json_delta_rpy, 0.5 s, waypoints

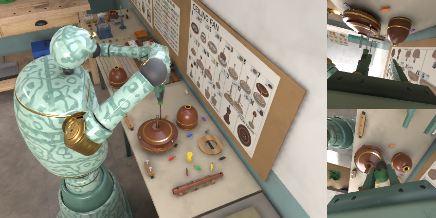R 446 47 237, 0 -4 -100, 84 54 -2, 31. L 501 178 184, 10 -95 -30, 99 10 0, 55. Base. Camera 104 -901 1103, 25 67 -70, 93 -36 -1

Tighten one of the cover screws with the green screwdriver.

{"right": {"position": {"x": -2.0, "y": 1.6, "z": -0.2}, "rotation": {"roll": 1.2, "pitch": 1.9, "yaw": 60.9}, "grip": 0.20}, "left": {"position": {"x": -1.2, "y": 0.0, "z": -0.2}, "rotation": {"roll": 0.2, "pitch": 0.0, "yaw": 0.0}}, "base": {"forward": 0.0, "left": 0.2, "turn_left": 0.0}}
